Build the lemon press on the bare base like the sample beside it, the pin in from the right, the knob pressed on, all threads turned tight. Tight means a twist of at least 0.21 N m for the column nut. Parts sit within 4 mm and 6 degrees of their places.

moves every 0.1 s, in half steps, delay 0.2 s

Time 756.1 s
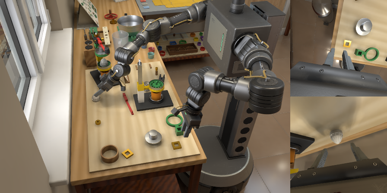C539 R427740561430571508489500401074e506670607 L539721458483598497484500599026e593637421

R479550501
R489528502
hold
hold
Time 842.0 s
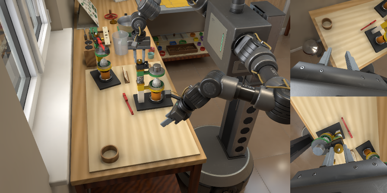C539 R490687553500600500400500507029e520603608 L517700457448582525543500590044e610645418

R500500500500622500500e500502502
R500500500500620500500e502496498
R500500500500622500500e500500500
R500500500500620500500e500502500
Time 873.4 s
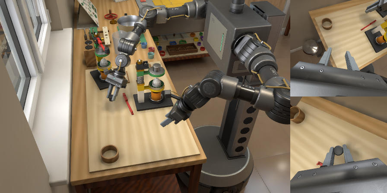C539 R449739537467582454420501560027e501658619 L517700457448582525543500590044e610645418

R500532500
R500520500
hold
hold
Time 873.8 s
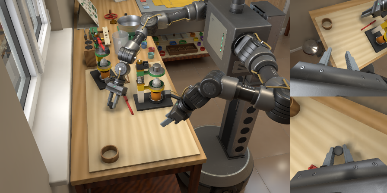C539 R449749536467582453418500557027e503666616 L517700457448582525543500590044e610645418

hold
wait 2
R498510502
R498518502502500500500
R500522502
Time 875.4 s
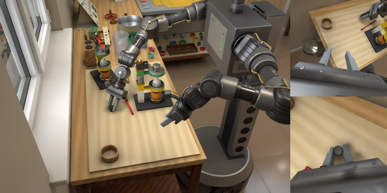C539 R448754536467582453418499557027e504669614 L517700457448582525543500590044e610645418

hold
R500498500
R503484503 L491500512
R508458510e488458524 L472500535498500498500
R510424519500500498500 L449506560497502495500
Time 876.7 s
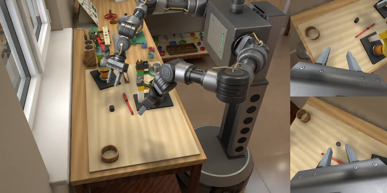C539 R452715547470586458419500559042e501637630 L491710487458588522547501588052e566634433

R519398599510506490500e529416564 L421554595492506488500
R520410609510506490500 L421556593494506488500
R523424622510506490500 L421560593494506490500
R523446632510506490500 L422564591494506490500
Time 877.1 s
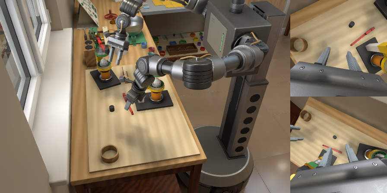C539 R455692564473590465421501562042e505620642 L475721507467592519551501586052e541637455

R525470641510504490500 L422568589494506490500
R524496645510504490500 L428568580495504493500
R524518645510506490500 L440564566495502495500
R522544636510506490500e525514588 L457550546497502497500
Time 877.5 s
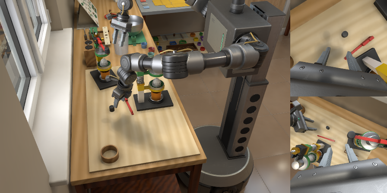C539 R460680589477593472424501565042e511611660 L460734526475595517555500583052e525646482

R523564626510506490500 L471534526
R520584611510506492500 L486518509498500500500
R518600601510506492500
R513610585510504494500 L496502499500500500500
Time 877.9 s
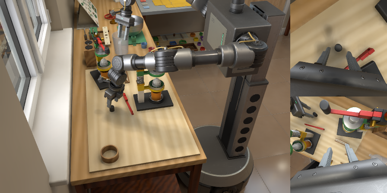C539 R465687617482596479427501568042e516613679 L450744537479597515557500582052e521656505

R512616566508504494500
R510604547507502495500e492550517
R506578528505502497500e492536506
R503548513e495522503
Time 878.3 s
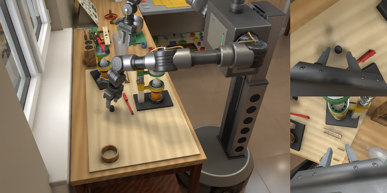C539 R468709634486598485429501570042e517625689 L450746537479597514556500583052e520658508

R503530507
R502514502
hold
R500500500
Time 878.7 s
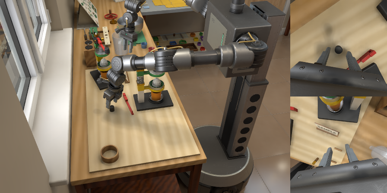C539 R468721638487598487429500571042e516631690 L449746537479597515556500583052e520658507

hold
hold
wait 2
L500524502500500500494
L497546503
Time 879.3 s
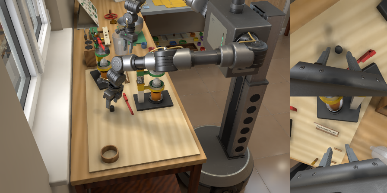C539 R468722639487598487429500571042e516631690 L449745537479597515556500583052e520658507

L497554505
L495540503500500502500
L498522502
hold
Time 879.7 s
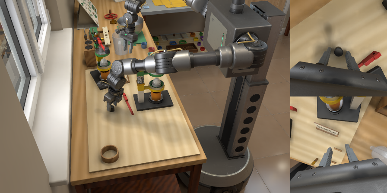C539 R468722639487598487429500571042e516631690 L449753538479597515556500583046e521665512

hold
hold
hold
hold
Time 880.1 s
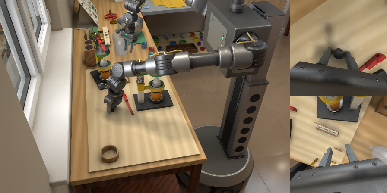C539 R468721639487598487429500571042e516631690 L449755538478597514557500582046e521666512

hold
L502500500500500500471
hold
L500500500
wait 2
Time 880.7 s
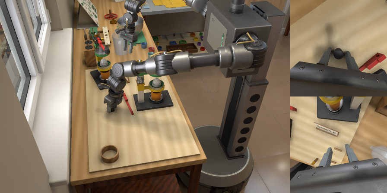C539 R468722639487598487429500571042e516631690 L449755538478597514557500582038e521666512

hold
L504488499
L509466498500504500500
L531450491500512498500
L566444480500526498500
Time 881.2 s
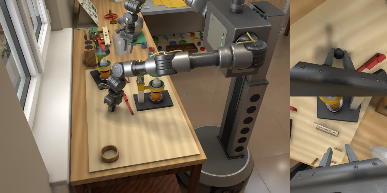C539 R468722639487598487429500571042e516631690 L449755538478597514557500582027e521665512

L595452472500536498500e518446367
L606466469500540500500e527458373
L595486472502536498500
L576500480502526498500
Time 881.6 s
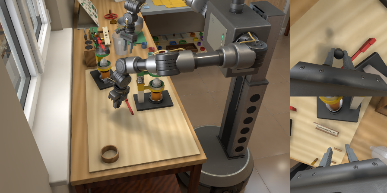C539 R468722639487598487429500571042e516631690 L460745535481597517568501573027e522654492

L554512488500518498500
L532518493
L517520496500506500500
L507518497
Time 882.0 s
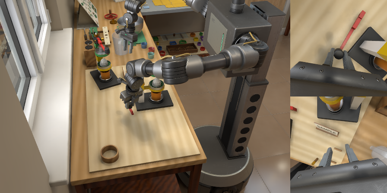C539 R468722639487598487429500571042e516631690 L476744530484597521581500559027e527651477

L502512498
L500506500
L500502500
hold
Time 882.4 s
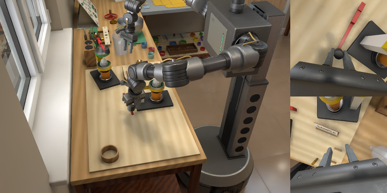C539 R468722639487598487429500571042e516631690 L478747530485597521583500556027e528653476

hold
L500502498
L500506498
L500514500
L500520500
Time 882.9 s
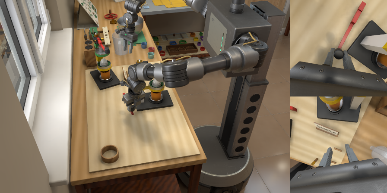C539 R468722639487598487429500571042e516631690 L478748530485597521583500556027e528653476

L500524500
L500522500
L500514500
hold
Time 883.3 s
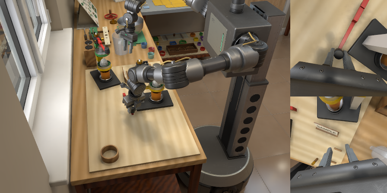C539 R468722639487598487429500571042e516631690 L478751529485597521583500556027e527655476

hold
hold
L502508500
L502514500
L502522500
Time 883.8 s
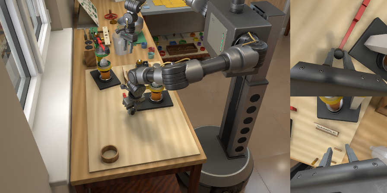C539 R468722639487598487429500571042e516631690 L478753529485597521583500556027e527657476

L502528500
L502534500
L502540500
L500540500499500496500
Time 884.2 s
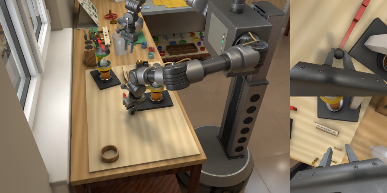C539 R469721639487598487429500571042e516631690 L478753529484596522582501557027e527657476

hold
L502532498
hold
hold
L502518498
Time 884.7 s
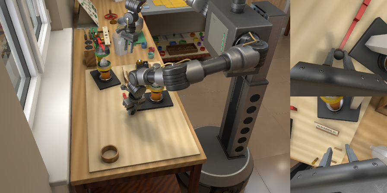C539 R469721639487598487429500571042e516631690 L477754530484596522582501557027e527658477

L502504498
L502494498
L502484500
L502478500
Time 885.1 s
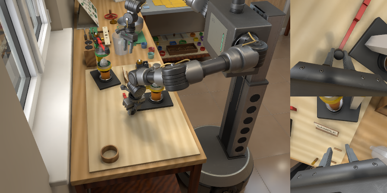C539 R468722639487598487429500571042e516631690 L478754530485596522582500557027e527658476

L500480502
L500490500
hold
hold
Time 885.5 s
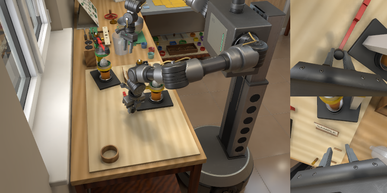C539 R469721639487598487429500571042e516631690 L478751530485597521582500557027e527656477

hold
hold
L510478490500494500500
L523454479500486500500
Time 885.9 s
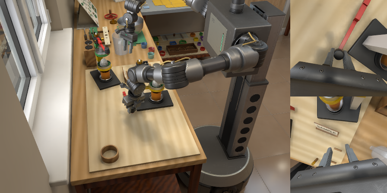C539 R468721639487598487429500571042e516631690 L478751529485597521582500557027e527655476

L551430464498468498500
L578418456497450495500e534438440
L593408462495434495500
L598400477495424495500
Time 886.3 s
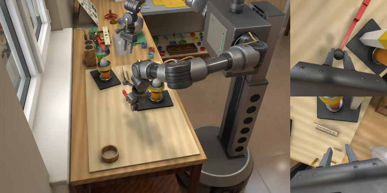C539 R468722639488598487429500571042e516631690 L484741525483597518573500569027e530650470

L594400495497420497500
L590398508498416500500e511398525
L588398520500416502500e511366558
L588396528499418504500e518350584
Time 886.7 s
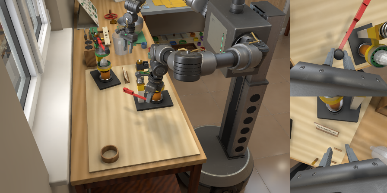C539 R468722639487598487429500571042e516631690 L503722521479598505529501596027e536636463

L589396541499424506500e525358598
L585400552498432508500e538358611
L579404565501450506500e552370614
L574410578501470504500
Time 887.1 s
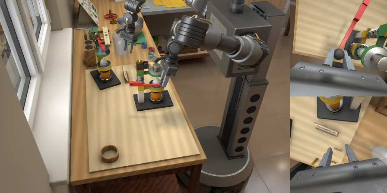C539 R468722639487598487429500571042e516631690 L520701527475597493475501597027e539609476

L564424597500486502500
L549440608
L526468604
L508492590
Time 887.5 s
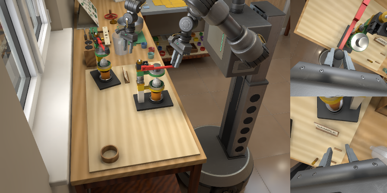C539 R469721639487598487429500571042e516631690 L534684543474596487456500590027e549586497

L498508563e496504563
L494514537e495506542
L496514518
L501514506
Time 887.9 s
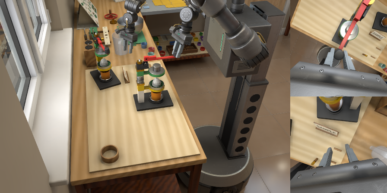C539 R468722639487598487429500571042e516631690 L536683559474596487456501590027e551584514

hold
L500504500
hold
L500500500
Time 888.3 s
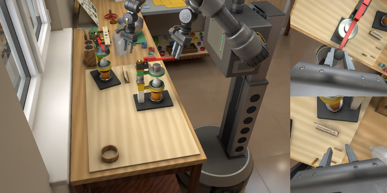C539 R468722639487598487429500571042e516631690 L536685561474596487456500590027e549585517

hold
L500500500500502500500
L500500500502502498500
L498500498502502498500
hold
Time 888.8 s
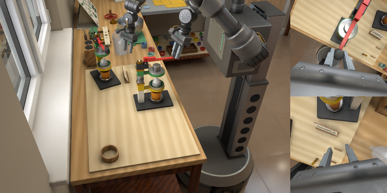C539 R468722639487598487429500571042e516631690 L536685561474596488457500590027e549585517

hold
hold
hold
L502500500
L502504500
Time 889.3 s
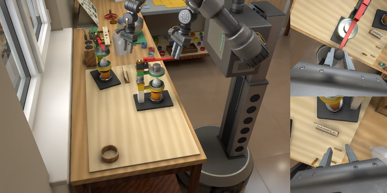C539 R468722639487598487429500571042e516631690 L535685561475596489457500590027e549586516

L502510500
L500518500
L500524500
L500526500
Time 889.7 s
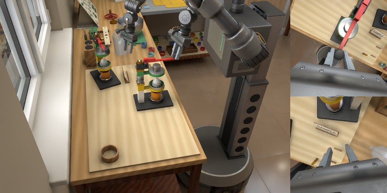C539 R468722639487598487429500571042e516631690 L536687561475596489457499590027e548586516

L502524498
L500518500500502502500
L500510500
hold
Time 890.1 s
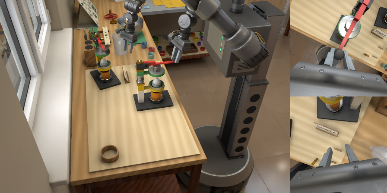C539 R468722639487598487429500571042e516631690 L536692561475596489457500590027e545589518

hold
hold
R531498489502496498500 L500500500500500500515
R565496478507490497500 L500498500
R600504465509478496500
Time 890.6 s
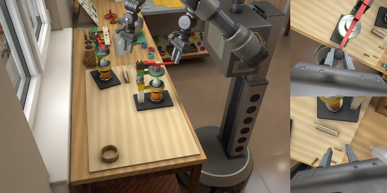C539 R469722639487598487429500571042e516631690 L536693561475596489458500591027e545590519

R622520458512470492500 L502494498
R633536454512466491500e480500469 L504474501
R631548456512466491500e470508452 L502452498
R617558463512468491500e462522440 L477440483
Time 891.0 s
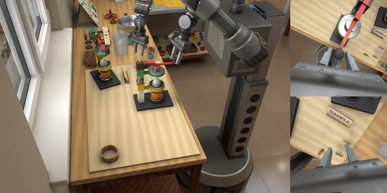C539 R490724631492599492419498559042e516630689 L536692561475596489458500591042e545590519

R599562469510474492500e461534438 L452446460500502498500
R566554478506482493500 L432472429501506496500
R536540486503490495500 L428500402501506496500
R512522492 L440524386500508498500e492530390
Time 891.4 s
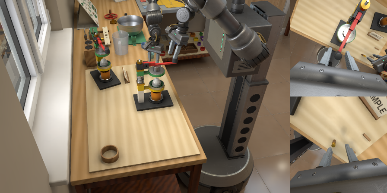C539 R512735625498600499409499541042e509634678 L530681556475596489459500591042e549585511

L455536381500508498500e499534389
L472544379500508498500
L480548379500508498500
L487554378500510498500
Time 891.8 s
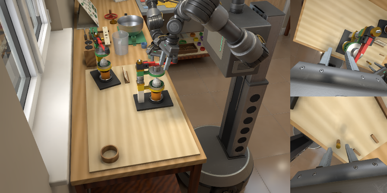C539 R514739623500600500408500539042e506638674 L518686534477597491464500593042e548590489

L493558379501510496500e525556391
L500560381499510496500
L509558381498510498500
L516558383500510498500
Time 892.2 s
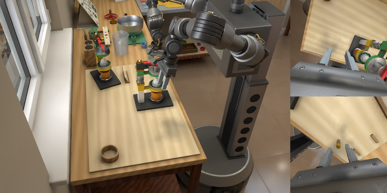C539 R514739623500600500408500539042e506638674 L516697509479598494470500596042e551601465

L523560382501508496500
L532558386501508496500e575560406
L540556388500508498500e584574410
L553552393500508498500e598578414
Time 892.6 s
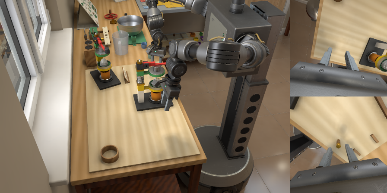C539 R514739623500600500408500539042e506638674 L520709485481598495477500597042e561615444

L565546402500506498500
L568532425500506498500
L563520447
L545508471
